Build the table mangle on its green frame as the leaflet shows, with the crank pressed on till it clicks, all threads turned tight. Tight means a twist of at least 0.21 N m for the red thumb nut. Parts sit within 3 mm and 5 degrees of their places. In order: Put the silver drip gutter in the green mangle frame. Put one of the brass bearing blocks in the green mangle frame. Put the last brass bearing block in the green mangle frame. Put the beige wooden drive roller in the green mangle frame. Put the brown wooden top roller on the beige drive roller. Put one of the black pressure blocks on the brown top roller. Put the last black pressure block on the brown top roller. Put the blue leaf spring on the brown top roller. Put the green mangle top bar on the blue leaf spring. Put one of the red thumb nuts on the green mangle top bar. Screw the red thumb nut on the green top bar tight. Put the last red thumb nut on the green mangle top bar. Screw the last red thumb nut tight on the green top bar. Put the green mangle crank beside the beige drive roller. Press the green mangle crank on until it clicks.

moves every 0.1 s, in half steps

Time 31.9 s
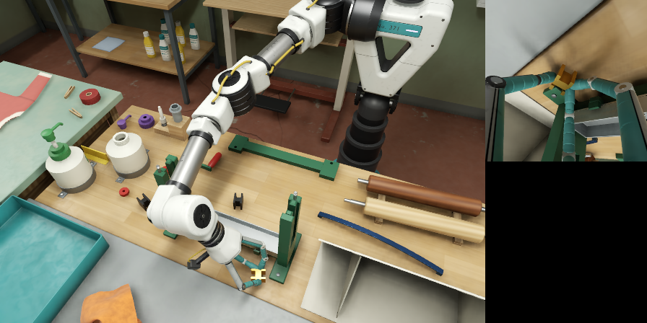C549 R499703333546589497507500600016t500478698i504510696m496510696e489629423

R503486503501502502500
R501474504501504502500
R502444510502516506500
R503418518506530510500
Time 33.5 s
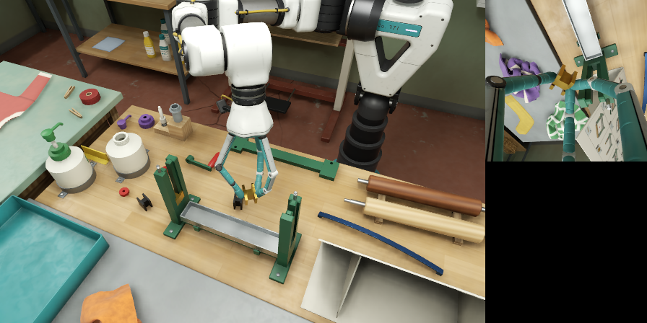C549 R498638350498595470599506513016t500478698i504510696m496510696e469590452

R603500483477584502500
R615522475477578501500
R601528473478562498500
R576522481482546498500
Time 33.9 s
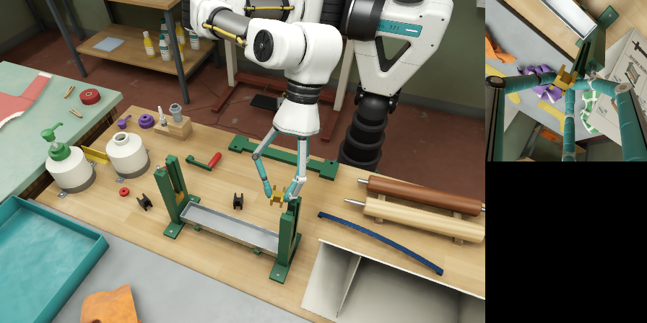C549 R514640346481591462595506468016t500478698i504510696m496510696e475585443

R544512491489526498500
hold
hold
hold
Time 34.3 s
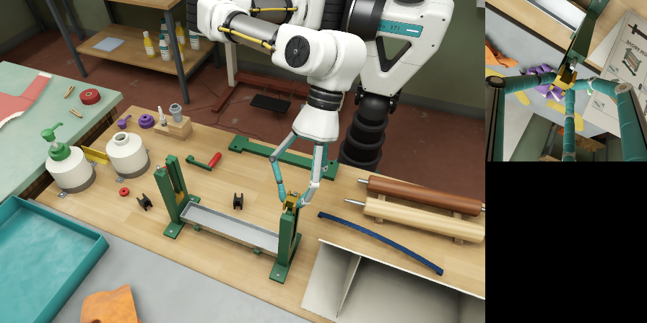C549 R519642344478589460590504457016t500478698i504510696m496510696e477584440

hold
R504496500
R504498500
R505502502502502499500
R506508504
R505514507
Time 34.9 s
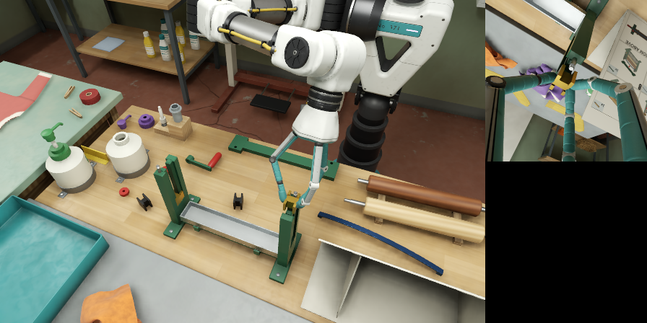C549 R519642344478589461590503457016t500478698i504510696m496510696e477585440

R504518505
R503522503
R503534503
R503552503e491524504
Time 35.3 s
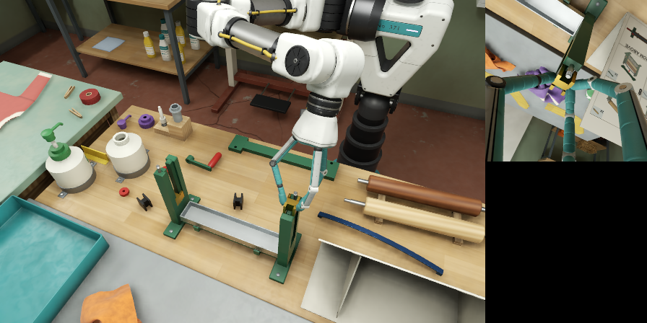C549 R519646345478589461590503457016t500478698i504510696m496510695e477586440

R503572501e490534502
R503584501e491540499
R503588501499500498500e493542498
R503592501
